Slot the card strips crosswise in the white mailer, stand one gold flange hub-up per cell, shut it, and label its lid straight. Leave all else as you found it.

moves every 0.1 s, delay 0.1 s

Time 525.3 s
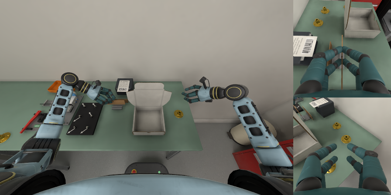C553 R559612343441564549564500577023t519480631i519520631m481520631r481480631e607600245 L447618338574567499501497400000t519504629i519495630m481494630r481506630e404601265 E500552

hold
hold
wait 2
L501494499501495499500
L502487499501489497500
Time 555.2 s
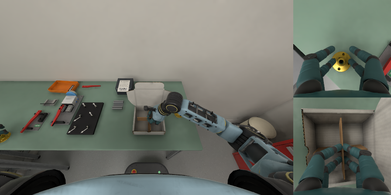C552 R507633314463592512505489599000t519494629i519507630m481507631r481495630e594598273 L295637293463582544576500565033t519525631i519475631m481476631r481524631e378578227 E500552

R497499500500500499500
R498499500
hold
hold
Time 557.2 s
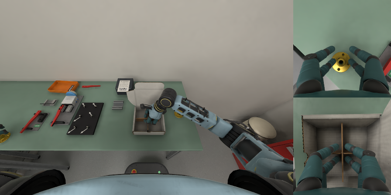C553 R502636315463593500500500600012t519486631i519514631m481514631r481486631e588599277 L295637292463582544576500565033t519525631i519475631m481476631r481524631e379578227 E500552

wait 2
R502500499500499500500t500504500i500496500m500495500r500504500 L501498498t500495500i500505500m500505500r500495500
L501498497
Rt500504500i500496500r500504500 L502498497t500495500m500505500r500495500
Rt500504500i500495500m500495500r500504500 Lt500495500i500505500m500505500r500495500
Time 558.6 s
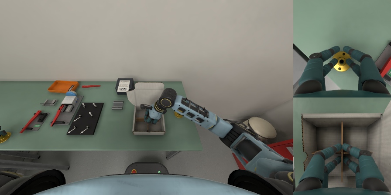C553 R503636315463593500500500600000t519494630i519506630m481506630r481493630e589599276 L295637292463582544576500565005t519509631i519488631m481481631r481518632e379578226 E500552

Rm500468476 Lt500496500i500504500
R504501500t500520488 Li500504500
R502502499 Li500505500
R502502499 Lt500497498i500504498m500505498r500494498
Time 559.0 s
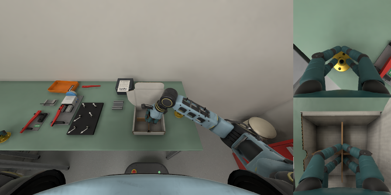C553 R504636315463593500500500600000t519494629i519506630m481506630r481493630e589598276 L295637292463582544576500565000t519505631i519491631m481481631r481518632e379578226 E500552

R501502499 Lt500489494i500515492m500517494r500482493
L501498499t500481489i500526483m500529486r500470485
R501502499 L501494499t500477485i500533476m500536479r500464478
L501488499
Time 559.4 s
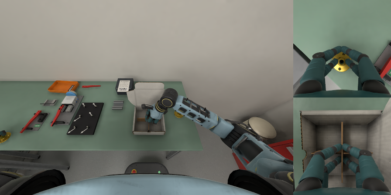C553 R504636315463593500500500600000t519494629i519506630m481506630r481493630e589599276 L295636292463582544576500565000t519503630i519493630m481483631r481515631e379578226 E500552

L503476497r500465478
L504466495
L504465495
L504471496
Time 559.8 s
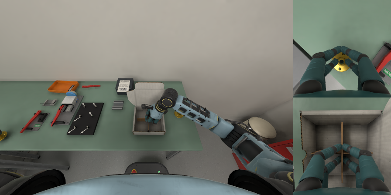C553 R504636315463593500500500600000t519494629i519506630m481506630r481493630e589599276 L296629291463582544576500565000t519503630i519493630m481483631r481515631e379576222 E500552

L503483498
L502492499
hold
hold
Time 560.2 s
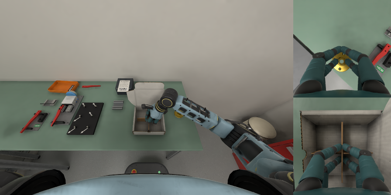C553 R504636315463593500500500600000t519494629i519506630m481506630r481493630e589598276 L296623291463582544576500565000t519503630i519493630m481483631r481515631e379575221 E500552

L501498499
hold
L501498498
L502497497
hold
L502498497
hold
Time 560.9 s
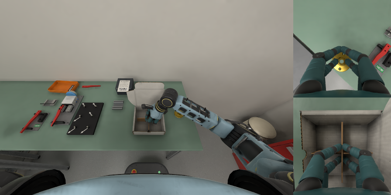C552 R504636315463593500500500600000t519494629i519506630m481506630r481493630e589598276 L296623290463582544576500565000t519503630i519493630m481483631r481515631e379576221 E500552

hold
hold
Rt500512494i500479488m500479488r500521488 L510496503500503498500
R501502499500499501500t500502499i500496498m500496498r500504498 L521493506501507496500
R501502499500500501500t500498500i500502500m500502500r500498500 L538489512502511493500e504502489
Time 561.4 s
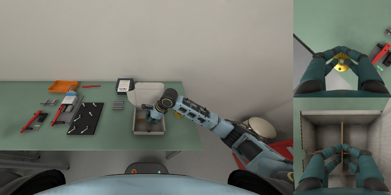C553 R504636315463593500499500600000t519493630i519507630m481506630r481493630e590598276 L298622290465582545578499563000t519503630i519493630m481483631r481515631e379576220 E500552

Rt500497500i500504500m500504500r500496500 L552486517503515491500e506504487
Rt500492500i500509500m500509500r500492500 L561484521505518489500e507506487
R501500499t500480501i500520500m500521500r500480500 L565483522506519488500e507508490
R501495499t500483501i500517500m500518500r500484500 L566484521507519488500e507509491
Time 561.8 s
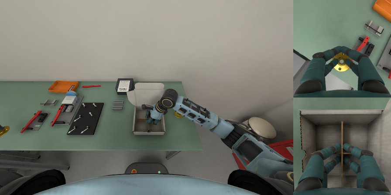C553 R504637315462593500500500600009t519487630i519513630m481512631r481487630e589599276 L316618297482583553587488549000t519503630i519493630m481483631r481515631e382579215 E500552

R501488499i500511500m500512500r500489500 L567485521507518487500
R502477499t500497500 L568487520508518487500
R503466499500501500500 L568488520509518488500
R511460497499505500500 L569489519510518488500
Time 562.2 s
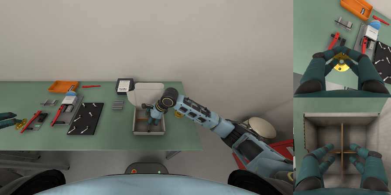C553 R504632315462593500500500600037t519473631i519526631m481527631r481474630e590597277 L339614305505579561592473528000t519503630i519493630m481483631r481515631e385583212 E500552

R521459495497510501500 L569489518510518489500e509513497
R539469492494520503500e532488486 L570491516509518489500e508512497
R554480492491530504500e545487470 L571492514509518490500e508511499
R564491497491536504500 L572493512508519491500
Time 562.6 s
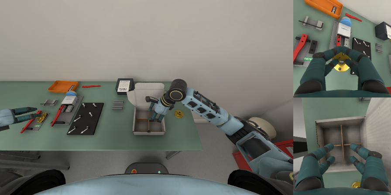C553 R513619313461592502516504599037t519473631i519527631m481527631r481473630e600593273 L363611311527570566591460505000t519503630i519493630m481483631r481515631e388587211 E500552

R567497504492539503500 L572494511508520492500
R565504513495538500500 L571496509506521493500
R562509521498537497500 L571497507505522494500
R555514530501536493500 L571498505504522495500
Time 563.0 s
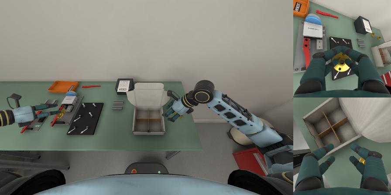C552 R535619316461591513558513581037t519473631i519527631m481527631r481473630e613586260 L388609316548562562586453481000t519503630i519493630m481483631r481515631e390591212 E500552

R547518534503535489500 L572499504503522496500e497502510
R534517531503529489500 L572500502502522497500e493498513
R522513524503522491500 L572501501501522499500
R511507514502513494500 L572501499501521500500
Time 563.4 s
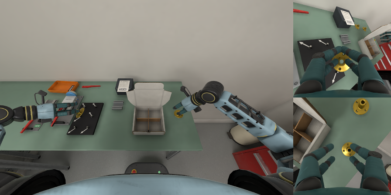C553 R550624328479594527585504553037t519473631i519527631m481527631r481473630e614586259 L413609317565558549576450458000t519503630i519493630m481483631r481515631e388591216 E500552

L573502498500520501500
L573502498500518503500
R501500499 L573503498500516505500
L572504499501514506500
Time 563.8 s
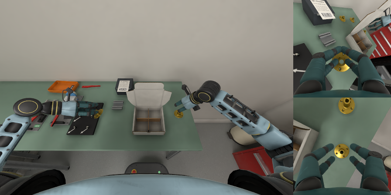C553 R552626330485594529589500546037t519473631i519527631m481527631r481473630e613587260 L439610317573560533566452441000t519503630i519493630m481483631r481515631e384588226 E500552

L572505499501511507500
R500500499 L571505500502507509500e506507550
L571506502502503511500e520522551
L572506504504499512500e535534553
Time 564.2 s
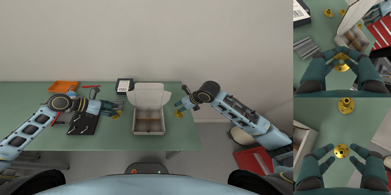C553 R552626330485594530589500546037t519473631i519527631m481527631r481473630e613587260 L464613317570567524562459433000t519503630i519493630m481483631r481515631e385590243 E500552

L573506505505496513500e548537554
L573506507507493515500
L573506508508490516500
L573507509509487518500
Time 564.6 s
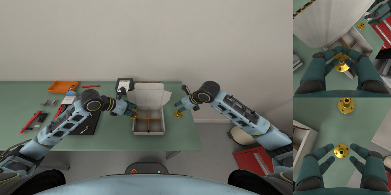C553 R552626330485594530589500546037t519473631i519527631m481527631r481473630e613587260 L488616320557576531571474435000t519503630i519493630m481483631r481515631e403602262 E500552

L570506510509486518500
L558504508508487515500
L543502505507490511500
L524501501505494506500
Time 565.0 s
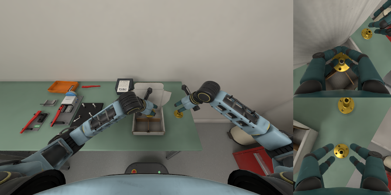C553 R552626330485594529589500546037t519473631i519527631m481527631r481473630e612587259 L510619324534582545584495445000t519503630i519493630m481483631r481515631e428606275 E500552

hold
hold
hold
hold
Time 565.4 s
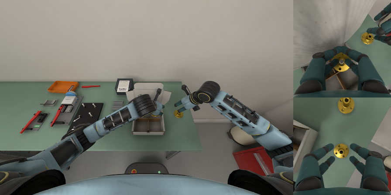C553 R552626330485594530589500546037t519473631i519527631m481527631r481473630e612587259 L514620324530582549586500448000t519503630i519493630m481483631r481515631e432606276 E500552

hold
hold
L498499499
R498499499 L497500499
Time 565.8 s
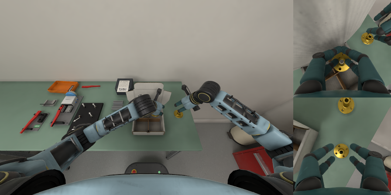C553 R552626330485594530589500546037t519473631i519527631m481527631r481473630e612587259 L514620324530582549586500448000t519503630i519493630m481483631r481515631e431606276 E500552

hold
hold
hold
R498503499 L499501502
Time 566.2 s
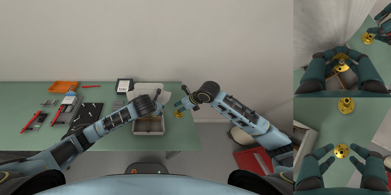C553 R552626330485594530589500546037t519473631i519527631m481527631r481473630e612587259 L514620324530582549586500448000t519503630i519493630m481483631r481515631e431606276 E500552

R498508499t500506499i500491498m500491498r500509499 L500505505
R497515500t500503500i500498500m500497500r500502500 L500512507
R497520502499499500500t500509498i500487497m500487497r500513497 L500519507e497501499
R496522502t500499501i500502501m500502501r500498501 L499524504e496502497
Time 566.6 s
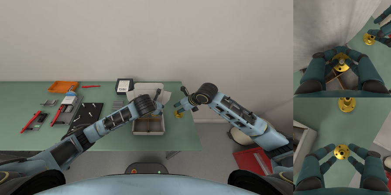C553 R551630331485594529589500546028t519478630i519522630m481522630r481478630e611589259 L514624327530582549586500448000t519503630i519493630m481483631r481515631e431606275 E500552

R497522502 L499525501e496503495
R498518501 L500523498500500500500
R499512500 L501520497
R499506499 L502514498
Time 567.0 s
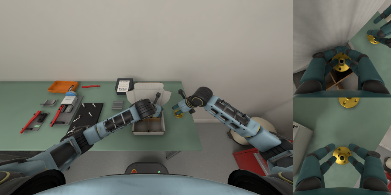C553 R551637331485595528588501547032t519476631i519524631m481524631r481476631e610591259 L515632327529582549586500448000t519503630i519493630m481483631r481515631e430608273 E500552

L501510498
hold
hold
hold
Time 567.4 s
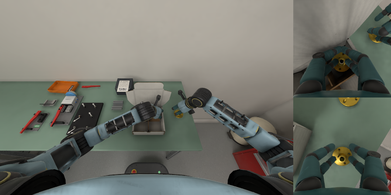C553 R551638332485595528588500547032t519476631i519524631m481524631r481476631e610591259 L515635327530582549586500448000t519503630i519493630m481483631r481515631e430608272 E500552

hold
Rt500506500i500496500m500495500r500505500
R499499499500499500500
Ri500496500r500505500
Rt500506500i500496500m500495500r500505500
Rt500506500i500496500m500495500r500505500
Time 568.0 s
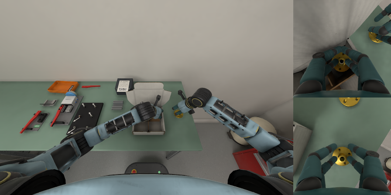C553 R551638331484595528588501547023t519481631i519520631m481520631r481481631e610591259 L515635327530582549586500448000t519503630i519493630m481483631r481515631e430608272 E500552

Rt500506500i500496500r500505500
Rt500506500i500496500m500501500r500500499
Rt500506500i500496501m500501500r500500499
Rt500506500i500496501
